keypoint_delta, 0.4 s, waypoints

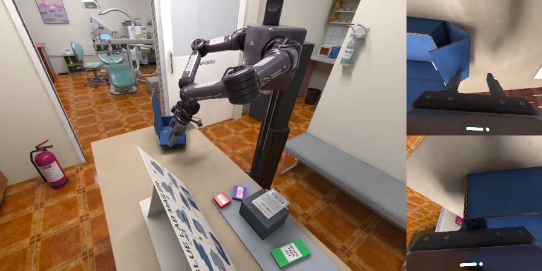R -192 613 1023, -51 86 -6, 12 0 -99, 9. L -150 542 741, -49 87 -7, 13 0 -99, 60. Base. Camera 635, 1 57 82, 100 -2 0

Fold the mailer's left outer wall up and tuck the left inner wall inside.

R503509501497497491495497508 L497496554493496494491495503 B500500500
